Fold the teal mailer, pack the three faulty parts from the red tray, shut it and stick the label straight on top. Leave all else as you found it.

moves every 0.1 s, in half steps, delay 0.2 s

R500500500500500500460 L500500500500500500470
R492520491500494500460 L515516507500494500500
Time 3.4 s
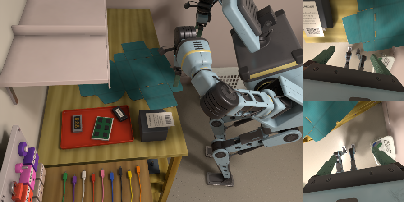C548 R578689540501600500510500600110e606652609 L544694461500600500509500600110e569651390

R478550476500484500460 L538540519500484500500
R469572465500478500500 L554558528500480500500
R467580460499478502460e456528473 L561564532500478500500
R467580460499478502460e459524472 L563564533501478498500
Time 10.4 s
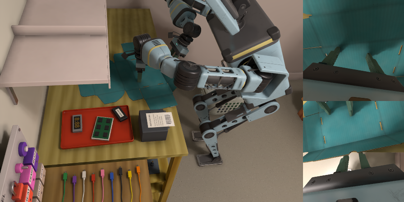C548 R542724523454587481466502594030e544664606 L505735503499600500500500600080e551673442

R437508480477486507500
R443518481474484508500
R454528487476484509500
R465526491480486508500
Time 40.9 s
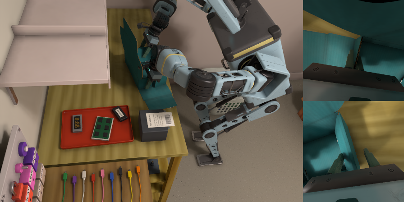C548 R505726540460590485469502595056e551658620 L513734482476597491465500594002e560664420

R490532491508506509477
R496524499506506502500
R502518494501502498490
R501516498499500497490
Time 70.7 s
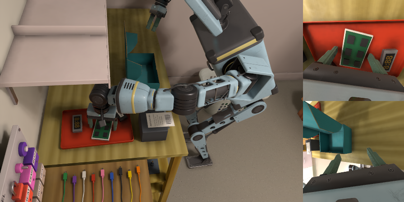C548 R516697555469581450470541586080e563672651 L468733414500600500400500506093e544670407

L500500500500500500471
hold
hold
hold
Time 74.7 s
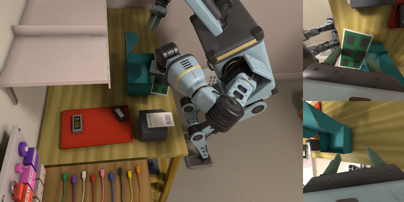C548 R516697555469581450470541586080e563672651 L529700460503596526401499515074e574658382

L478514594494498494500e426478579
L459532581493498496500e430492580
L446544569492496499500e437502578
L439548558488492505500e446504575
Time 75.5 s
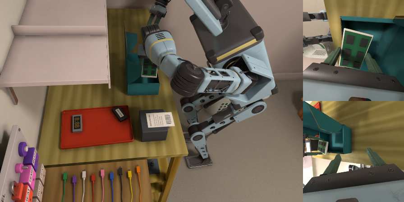C548 R516697555469581450470541586080e563671651 L516709492507599514400506506074e545652415

L483570501485480508500
L494568498
L501552498
L500530500
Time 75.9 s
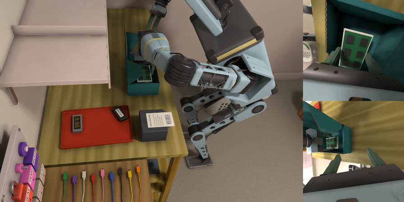C548 R516697555469581450470541586080e563671651 L509726496500600500401500488074e539654427

L500520500
L500518500500500500510
L500512500
hold
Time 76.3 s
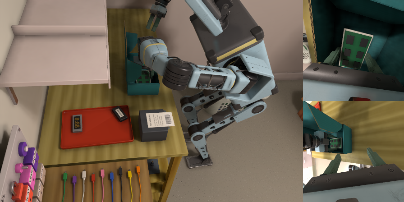C548 R516697555469581450470541586080e563671651 L509733496500600500401500488074e538658427

hold
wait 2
L500466500
L500430500e513462498
L500410500e518452497
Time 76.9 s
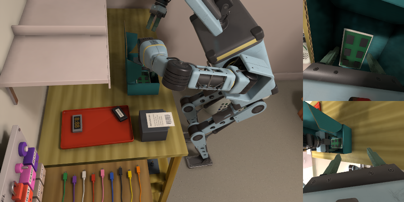C548 R516697555469581450470541586080e563671651 L509733496500600500401500488084e538659427

L506410496e521452494
L525418481e526458477
L550436464500500500482e536462455
L572462446500498500500e539484433
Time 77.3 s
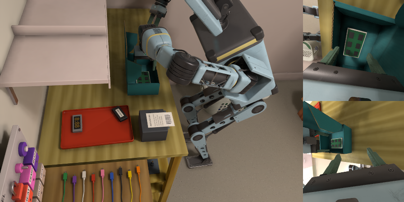C548 R516697555469581450470541586080e563671651 L510714495500600500401500488084e541650426

L585484433501496498500e538512416
L574498415501490498500
L558500401500482500500e558530399
L538500388498480499500e564542401
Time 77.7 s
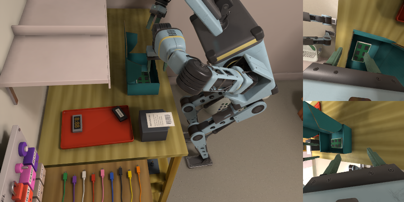C548 R516697555469581450470541586080e563672651 L526706483500600501401500486066e549647412

L518504382499480497500e572542408
L486514388501480498500e568536426
L457524400501480498500
L425532425498480499500
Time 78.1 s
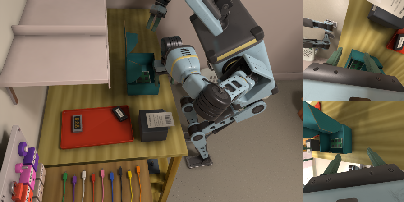C548 R516697555469581450470541586080e563671651 L532707458499600501404499471066e564654391

L404538448498480499500
L393536461498480499500
L391534467499480502500e459508529
L392526471499480502500
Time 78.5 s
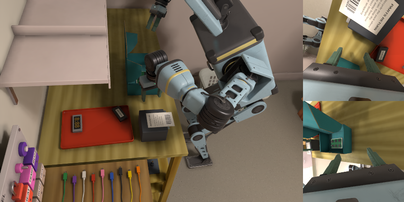C548 R516697555469581450470541586080e563672651 L516714443501600501410501457066e568661385

L394520476499480502500
L397518479499484502500
L409516483499488502500
L444508492
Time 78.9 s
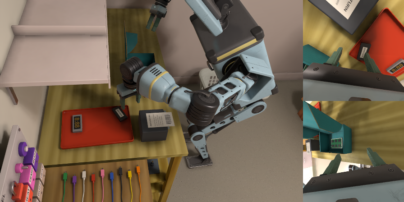C548 R516697555469581450470541586080e563671651 L496719437501600501416501445066e558663392

L479502500
hold
hold
hold
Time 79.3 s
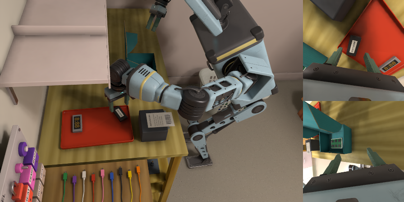C548 R516697555469581450470541586080e563671651 L483721435500600500419501441066e551665399

hold
L497500501
hold
hold
hold
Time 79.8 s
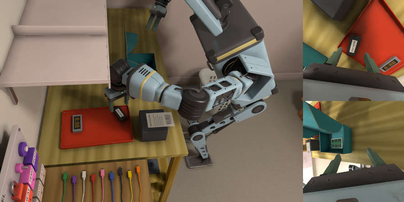C548 R516697555469581450470541586080e563671651 L483721435500600500419500441066e551665399

L501514503500500500488
L501526503500502500500
L501532503
L501532503500502500500
L501532503
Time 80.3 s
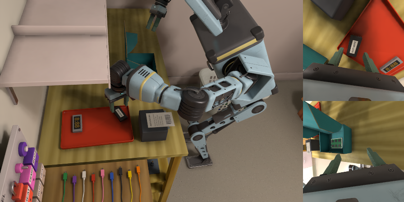C548 R516697555469581450470541586080e563671651 L483724435500600500419500441054e551667399

L500528500
L500526500
L500526500
L500518500
